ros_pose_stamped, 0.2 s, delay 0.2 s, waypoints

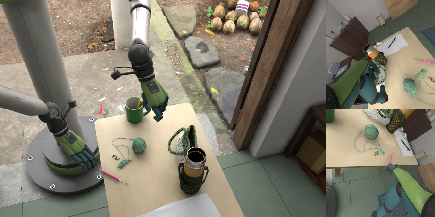R 386 -3 23, -6 -16 -99, 80 58 -14, 96, tips 15 -36 106, 21 130 107, 4 131 108, -12 131 104, -31 125 83. L 458 285 203, -1 0 -100, -99 -14 1, 22, tips 17 -21 107, 17 -73 108, 6 -43 74, -9 -40 66, -22 -39 60. Camera 1083 -15 1002, -59 33 -74, 45 89 4
right_pose: {position: {x: 0.3856, y: -0.0030, z: 0.0226}, orientation: {x: 0.452, y: 0.888, z: -0.086, w: 0.012}}
right_gripper: {position: 0.0960}
right_thumb: {thumb_x: 0.0152, thumb_y: -0.0363, thumb_z: 0.1064}
right_index: {index_x: 0.0207, index_y: 0.1297, index_z: 0.1066}
right_middle: {middle_x: 0.0039, middle_y: 0.1305, middle_z: 0.1082}
right_ring: {ring_x: -0.0125, ring_y: 0.1311, ring_z: 0.1045}
right_little: {little_x: -0.0307, little_y: 0.1248, little_z: 0.0834}
left_pose: {position: {x: 0.4584, y: 0.2852, z: 0.2033}, orientation: {x: 0.756, y: -0.655, z: -0.003, w: 0.003}}
left_gripper: {position: 0.0220}
left_thumb: {thumb_x: 0.0168, thumb_y: -0.0211, thumb_z: 0.1065}
left_index: {index_x: 0.0166, index_y: -0.0730, index_z: 0.1076}
left_middle: {middle_x: 0.0063, middle_y: -0.0432, middle_z: 0.0740}
left_ring: {ring_x: -0.0095, ring_y: -0.0399, ring_z: 0.0659}
left_little: {little_x: -0.0215, little_y: -0.0390, little_z: 0.0597}

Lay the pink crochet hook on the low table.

right_pose: {position: {x: 0.3852, y: -0.0012, z: 0.0180}, orientation: {x: 0.452, y: 0.888, z: -0.086, w: 0.012}}
right_thumb: {thumb_x: 0.0154, thumb_y: -0.0358, thumb_z: 0.1069}
right_index: {index_x: 0.0208, index_y: 0.1297, index_z: 0.1065}
right_middle: {middle_x: 0.0044, middle_y: 0.1302, middle_z: 0.1084}
right_ring: {ring_x: -0.0126, ring_y: 0.1309, ring_z: 0.1039}
right_little: {little_x: -0.0304, little_y: 0.1252, little_z: 0.0840}
left_pose: {position: {x: 0.4591, y: 0.2849, z: 0.2028}, orientation: {x: 0.755, y: -0.656, z: 0.000, w: 0.000}}
left_gripper: {position: 0.0221}
left_thumb: {thumb_x: 0.0169, thumb_y: -0.0211, thumb_z: 0.1068}
left_index: {index_x: 0.0169, index_y: -0.0729, index_z: 0.1077}
left_middle: {middle_x: 0.0063, middle_y: -0.0432, middle_z: 0.0741}
left_ring: {ring_x: -0.0095, ring_y: -0.0400, ring_z: 0.0660}
left_little: {little_x: -0.0214, little_y: -0.0389, little_z: 0.0596}
